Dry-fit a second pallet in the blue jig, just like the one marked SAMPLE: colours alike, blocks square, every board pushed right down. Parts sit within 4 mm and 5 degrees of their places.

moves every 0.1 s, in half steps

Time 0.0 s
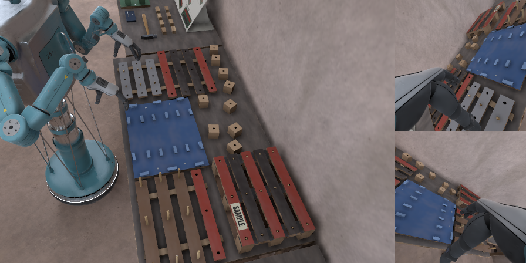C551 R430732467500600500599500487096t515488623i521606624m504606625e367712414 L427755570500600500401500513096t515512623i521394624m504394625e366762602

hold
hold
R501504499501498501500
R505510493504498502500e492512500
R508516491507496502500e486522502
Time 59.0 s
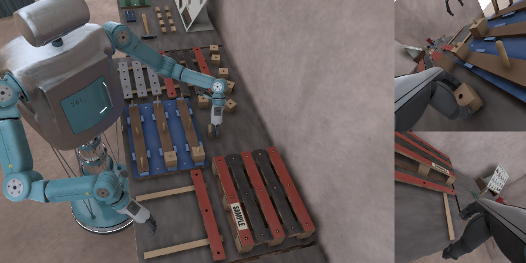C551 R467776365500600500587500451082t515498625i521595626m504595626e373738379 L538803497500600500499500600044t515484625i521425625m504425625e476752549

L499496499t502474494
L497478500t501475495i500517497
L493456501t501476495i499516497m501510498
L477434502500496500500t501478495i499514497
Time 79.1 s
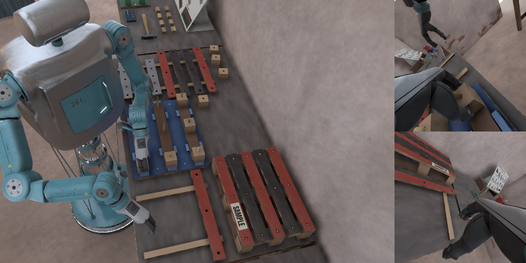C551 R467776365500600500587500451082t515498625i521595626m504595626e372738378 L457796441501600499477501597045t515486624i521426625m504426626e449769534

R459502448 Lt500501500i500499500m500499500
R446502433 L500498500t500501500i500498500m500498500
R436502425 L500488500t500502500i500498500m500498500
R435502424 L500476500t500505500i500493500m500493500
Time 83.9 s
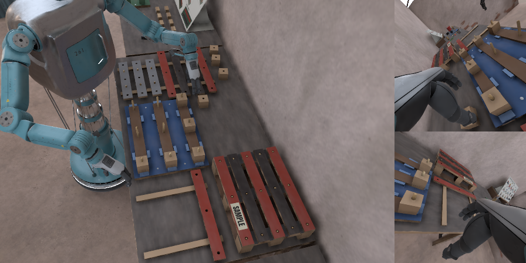C551 R439776410500600500594500465082t515498625i521595626m504595626e347731440 L509776543500600500462500593071t515496624i521411625m504411626e456750616

L511512503500504500500
L525526507500510500500
L542544511500516500500
L550554514500520500500
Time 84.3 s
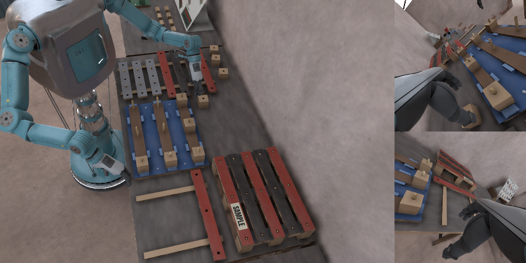C551 R439776410500600500594500465082t515498625i521595626m504595626e347731440 L513780544500600500467500594071t515496624i521411625m504411626e458748615

L553560514500522500500
L550558514501520499500
L536548511501514499500
L519536507500508500500
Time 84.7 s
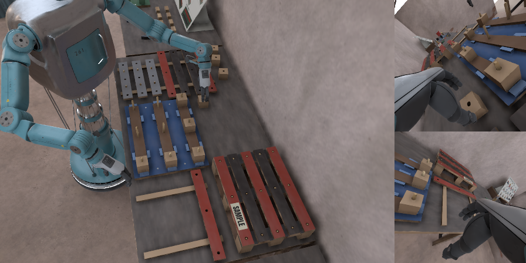C551 R439776410500600500594500465082t515498625i521595626m504595626e347731440 L524793547500600500482500598071t515496624i521411625m504411626e462743608

L508518503
hold
hold
L500502500
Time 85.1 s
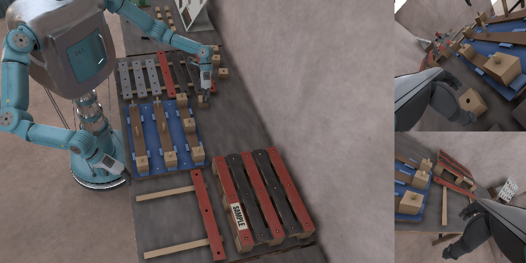C551 R439776410500600500594500465082t515498625i521595626m504595626e347731440 L525795547500600500483500599071t515496624i521411625m504411626e463743607

hold
L500506500t500497500i500502500m500503500
L501526501501500499500t500492500i500508500m500508500
L501546501t500488500i500512500m500512500
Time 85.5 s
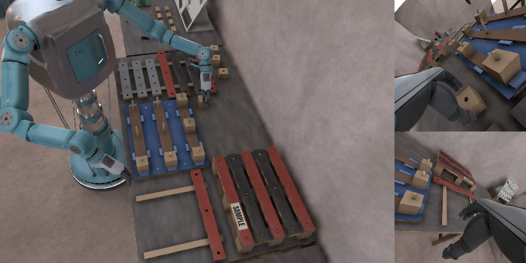C551 R439776410500600500594500465082t515498625i521595626m504595626e347731440 L525797547500600500483500599065t516493625i521414625m504414626e462743606

L500542500t500489500i500512500m500512500
L500522500t500490500i500506500m500506500
L500506500t500502500i500505500
L500504500t500496499m500502499
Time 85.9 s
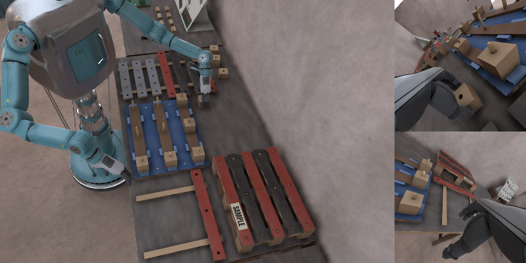C551 R439776410500600500594500465082t515498625i521595626m504595626e347731440 L525803547500600500483500599048t516486625i521424626m504423626e462743604

Lt500485497i500510498m500506498
Lt502473495i499515497m500509498
Lt502473494i499516496m500509497
L500498500t502472494i499518496m500511498
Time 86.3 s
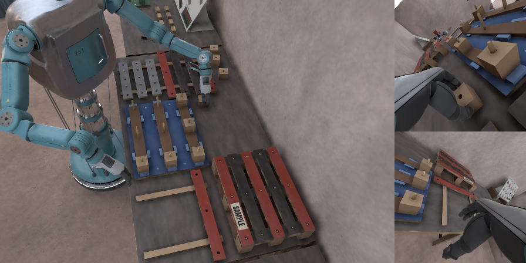C551 R439776410500600500594500465082t515498625i521595626m504595626e347731440 L525803547500600500483500599044t515484624i521425625m504425625e462743604

L500494500500502500500t502473494i500517496
L500474500t502475495
L496452496t501476495i500515497m501509498
L484430482t501478496i500514498
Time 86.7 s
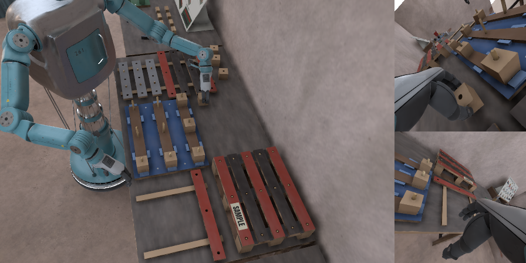C551 R439776410500600500594500465082t515498625i521595626m504595626e347731440 L524796547501600500484500599044t515485624i521426625m504425626e462743606

L471418464500498500500t501479497i500513498m500508498
L456420448t501481497i499512498
L446432436499496501500t501482497i499511498m500507498
L438448427i499510498
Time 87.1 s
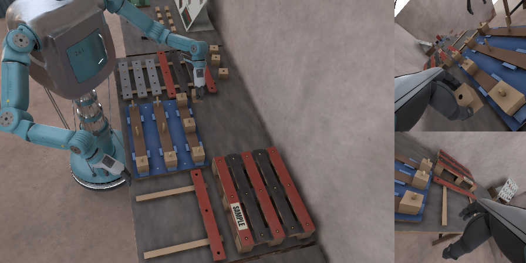C551 R439776410500600500594500465082t515498625i521595626m504595626e347731440 L516782537501600500482500598045t515485625i521426626m504425626e461745607

L434460422500496500500t501483497i500510498m500506498
L430472418
L431480417499498501500
L430484415499496501500t501481497i500511498
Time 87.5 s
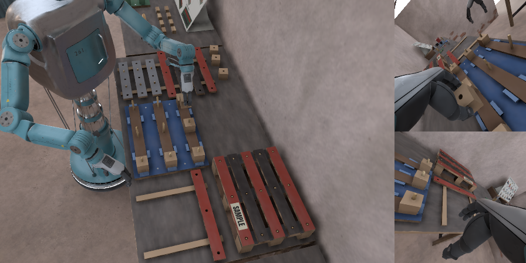C551 R439776410500600500594500465082t515498625i521595626m504595626e347731440 L500775518500600500480500598045t515485624i521426626m504425625e458747599

L428484416
L428484416500496500500e487498450
L431484417e502484458
L435492421500498500500e505480461
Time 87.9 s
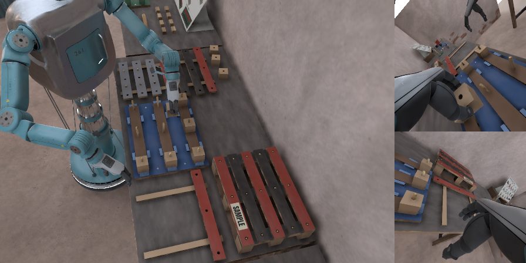C551 R439776410500600500594500465082t515498625i521595626m504595626e347731440 L485772501501600500477500597045t515485624i521426626m504425625e456746589

L442502431499498501500e493490458
L457514452499498501500
L475522472
L491520490
